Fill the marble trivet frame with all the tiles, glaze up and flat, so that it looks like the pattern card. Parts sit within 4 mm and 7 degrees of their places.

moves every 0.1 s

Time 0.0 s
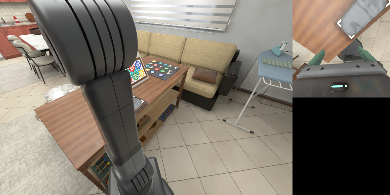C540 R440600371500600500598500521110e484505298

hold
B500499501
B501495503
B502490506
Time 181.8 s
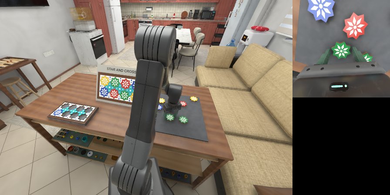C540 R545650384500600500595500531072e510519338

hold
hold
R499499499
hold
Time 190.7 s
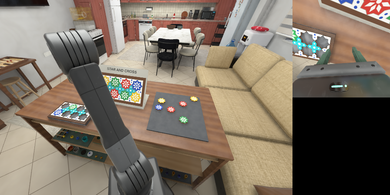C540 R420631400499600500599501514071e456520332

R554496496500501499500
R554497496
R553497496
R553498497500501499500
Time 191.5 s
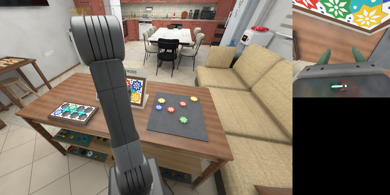C540 R467629398499600500599501511071e477512326

R553501500500501499500
R553501501
R553502501500501499500
R553503502
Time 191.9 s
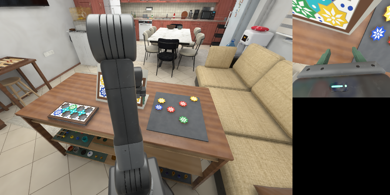C540 R491630398499600500599501510071e485512327

R553503503
R552504503500501499500
R552505503
R552507505
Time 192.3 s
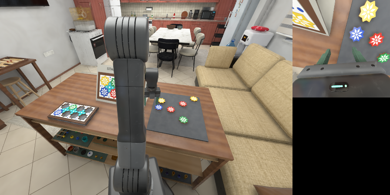C540 R514632399499600500600501509071e494514332

R552510505500501499500
R552513505
R551516505
R545517505501501500500
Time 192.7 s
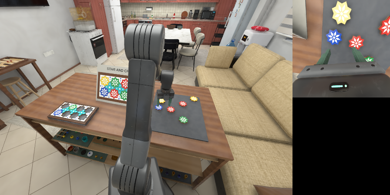C540 R537638401499600500600501508071e504518340

R536517505
R526514503500501499500
R517510502
R508504501
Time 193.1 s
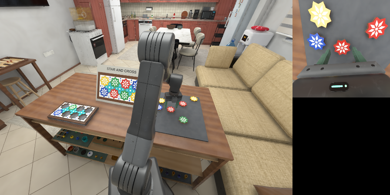C540 R550645403499600500600501507071e511523346

hold
hold
R499499499
hold
R498499499
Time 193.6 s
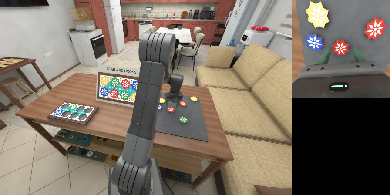C540 R550645403500600500600500507071e512524347

R497499499
hold
hold
hold
R500504499
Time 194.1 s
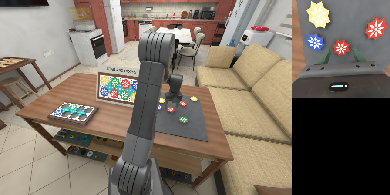C540 R550645403500600500600500507071e511524347

R500508498
R499509498
R499508499
R499506500
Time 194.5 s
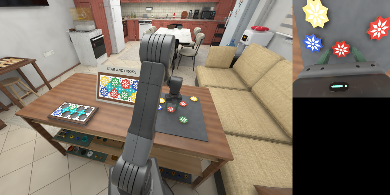C540 R550649403500600500600500507071e512525349

R499503499
R499501499
hold
R500499499
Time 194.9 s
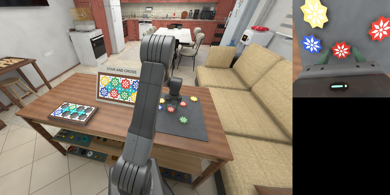C540 R550650403500600500600500507071e512526349

R500499499500500500477
hold
R499499499
hold
hold
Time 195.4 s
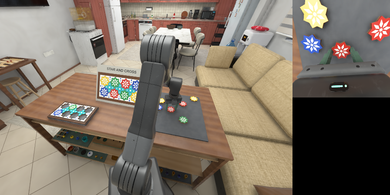C540 R550650403500600500600500507059e513526349

hold
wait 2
R499490499
R498481499
R491475497
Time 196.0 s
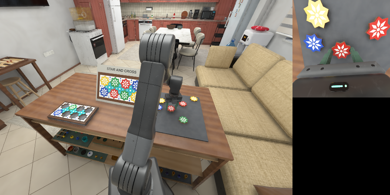C540 R549646403500600500600500507058e512524347

R482474495
R471478493500499500500
R461485492
R453493491
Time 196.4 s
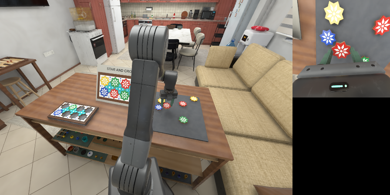C540 R537637401500600500600500508058e504518339

R449497490500499500500
R447499490
R447499492
R446499493500499501500
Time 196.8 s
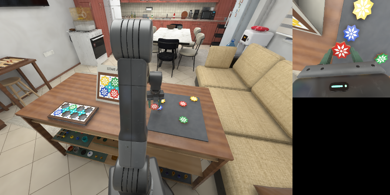C540 R515637397501600500600499509058e494514333

R446499493
R447500494
R447500495500499501500
R446499496
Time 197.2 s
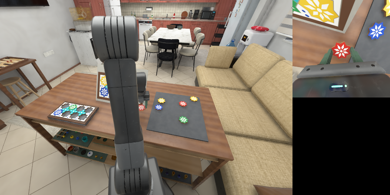C540 R491637395500600500599500510058e485513329

R446499496500499500500
R446499496
R446500497500499501500
R447500498
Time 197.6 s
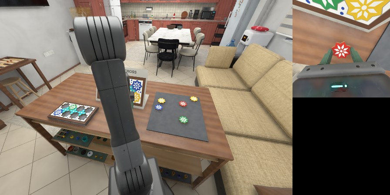C540 R467637393501600500599499511058e476513328

R447499498500499501500
R446499498
R446500499500499501500
R446500499
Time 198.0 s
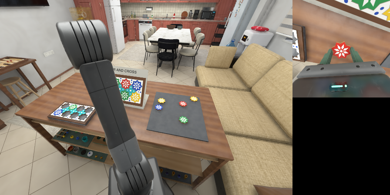C540 R444637393500600500599500513058e466515328

R446499499
R446499500500499501500
R447499499
R447500499
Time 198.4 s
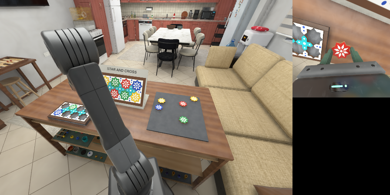C540 R420637392500600500599500514058e455519330

R447499499500499501500
R447499499
R448499498500499500500
R448501498500499500500
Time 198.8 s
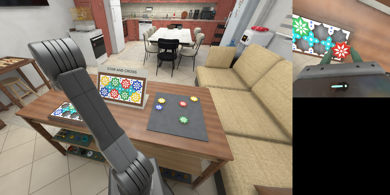C540 R396637392500600500599500515058e442526331

R448504498
R448506498500499501500
R449507497
R455509497
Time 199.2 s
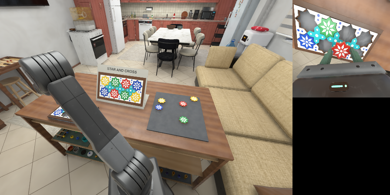C540 R372640391500600500599500516058e429536333

R463509497500499501500
R474507498
R483505498
R493502499
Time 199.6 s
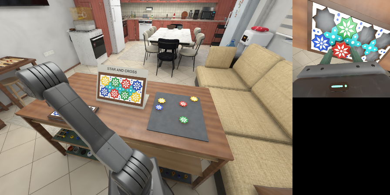C540 R360643390500600500599500517058e421544334

R499500500
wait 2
R501499499
hold
R502499499
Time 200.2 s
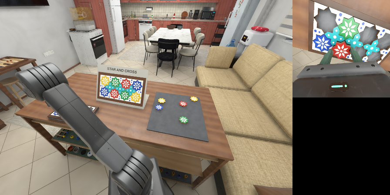C540 R359644390500600500599500517058e420544334

hold
R502498500
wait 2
R501499499
R501500499
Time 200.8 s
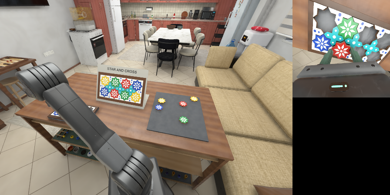C540 R359644390500600500599500517058e421544334

R501502499501499500500
R501504499
R501503499
R501502500
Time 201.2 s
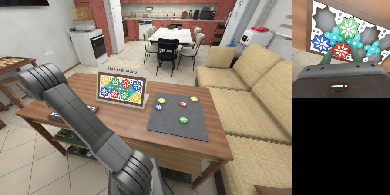C540 R359646390500600500598500518058e420545334

R501501500
R501501499
R501501499
R501501499
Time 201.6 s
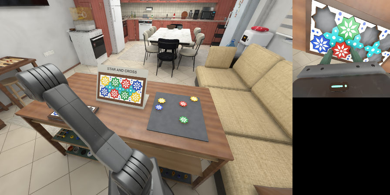C540 R359647390500600500598500518058e420545334

hold
hold
hold
R501499500500500501510
R501499500500500501508
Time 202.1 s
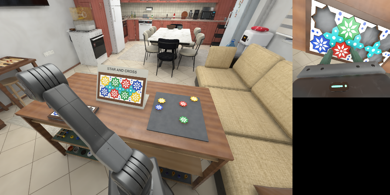C540 R359647390499600500598501518058e420545334

hold
R501499499
hold
hold
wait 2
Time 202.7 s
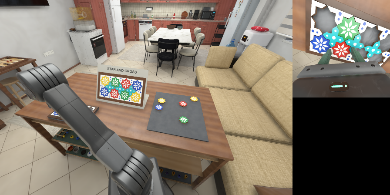C540 R359647390499600500598501518066e420545334

R501490499
R502482500500500500505
R510479500
R519482501
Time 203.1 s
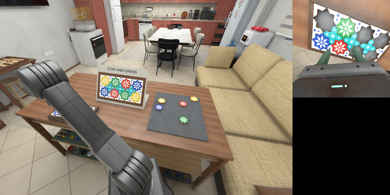C540 R362640390499600500598501518071e423542333

R529485502500501500500
R538489502
R546492501500501500500
R551494500
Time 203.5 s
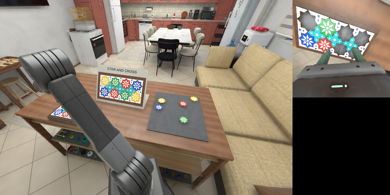C540 R380636391499600500599501517071e433533332

R553495498500501499500
R553494497500501499500
R552493497500501500500
R552493496500501500500
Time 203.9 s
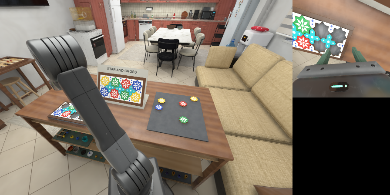C540 R402634390499600500599501515071e446523329

R552493496
R552492496500501499500
R553492495
R552493495500501500500
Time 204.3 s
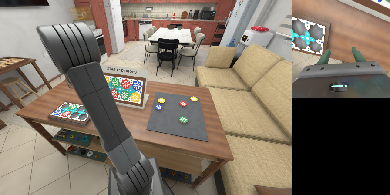C540 R425631389499600500599501514071e459516325

R552493496
R552493497500501499500
R552494498500502499500
R552495498
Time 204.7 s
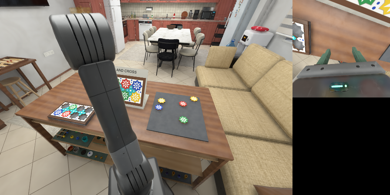C540 R448628388499600500599501512071e471511320

R553495499
R553496501500501499500
R552498503
R552499504500501499500
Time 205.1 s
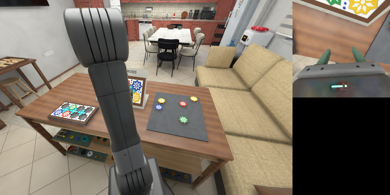C540 R471627388499600500599501511071e480509318

R552500506
R551501509500501499500
R551503512
R550505514500501499500
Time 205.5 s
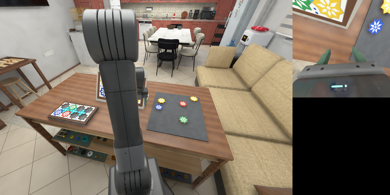C540 R494628392499600500600501509071e486510321

R549509516
R548514519500501499500
R547519522
R545522523500501499500
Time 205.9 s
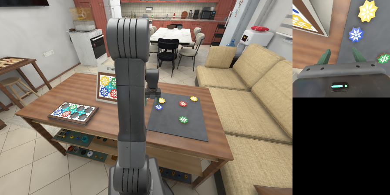C540 R515635401499600500600501508071e493514333

R538523522
R530522519501501499500
R521518514
R513513510
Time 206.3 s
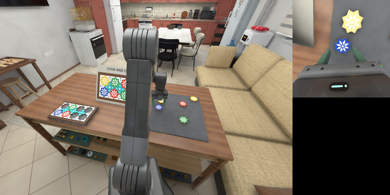C540 R527644408500600500600500507071e499521345

R506506505500501500500
hold
hold
hold
hold
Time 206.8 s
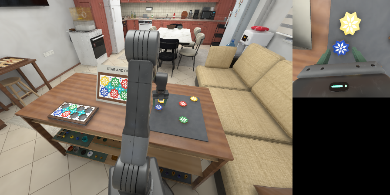C540 R528645409500600500600500506071e501522348

hold
hold
R498499499
hold
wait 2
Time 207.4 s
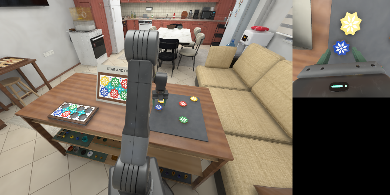C540 R527645409500600500600500506071e500522348

R500504499
R500508499
R500509499
R500508499
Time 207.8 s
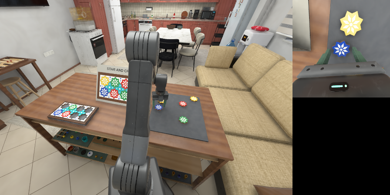C540 R527648409500600500600500506071e501524349

R500506499
R499504499
hold
hold
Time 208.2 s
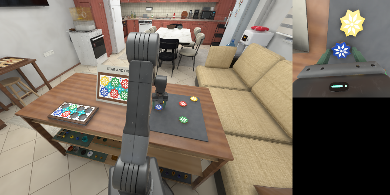C540 R527650409500600500600500506071e501525351

R500499499501500499477
hold
R500499499500500500500
hold
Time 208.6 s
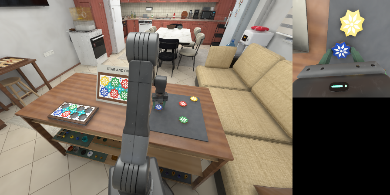C540 R527650409500600500600500506059e501524351

hold
hold
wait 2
R499490499
R499480499
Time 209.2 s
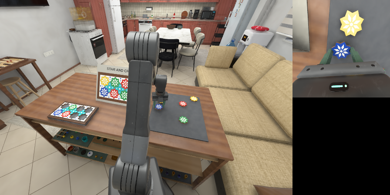C540 R527647409500600500600500506058e501524349

R497467499
R493459498500499500500
R483459496
R472465494500499500500
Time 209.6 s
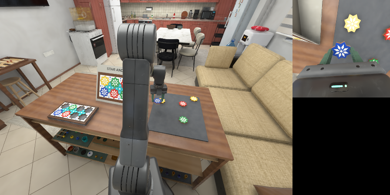C540 R522631408500600501600500507058e497517340

R461475493
R453484491500499500500
R449491491500498501500
R449494492500498501500
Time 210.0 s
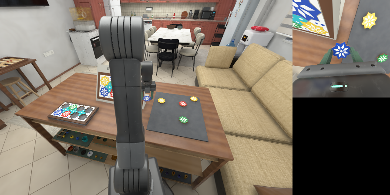C540 R501625405500600501600500509058e490513331

R449498492
R449499492500499500500
R449501493
R449502493500499501500
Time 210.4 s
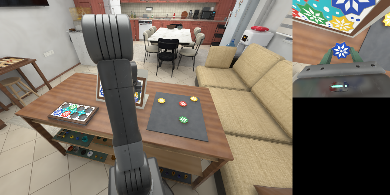C540 R479625402501600500599499510058e482512327

R449503493
R449503494500498501500
R449504495
R449505495
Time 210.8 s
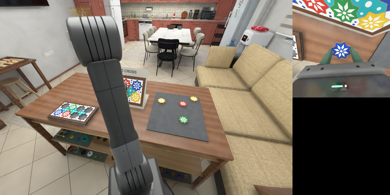C540 R456627400501600500599499512058e474513326

R449506496500499501500
R449507496
R450507497500499501500
R450507497500498501500
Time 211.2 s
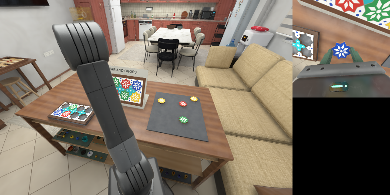C540 R433630398500600500599500514058e464516329

R450509498
R450512499500499500500
R450515501500499500500
R451517502500499501500
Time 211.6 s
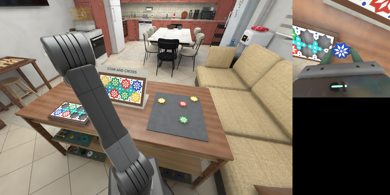C540 R411636398501600500599499516058e451522333

R458518502500499501500
R466517502
R475513502501499501500
R484509502
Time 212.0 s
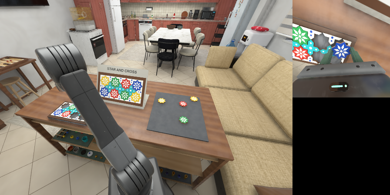C540 R397643399500600500598500518058e441530337

R493504501
hold
hold
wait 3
R503499500
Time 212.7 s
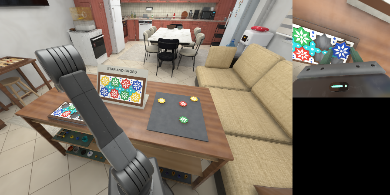C540 R396644400500600501598500517058e439531337

hold
hold
hold
R501500499
R501502499499500500500
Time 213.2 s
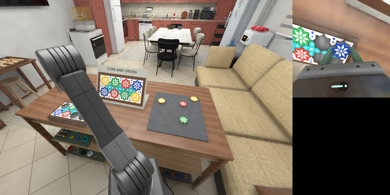C540 R396644400500600501598500517058e439531337

R501503499
R501503500
R501502499
R501502499
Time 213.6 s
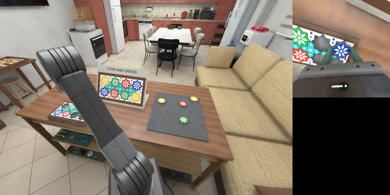C540 R396646400500600500598500517058e439532338

R501502499
R501502500
hold
hold
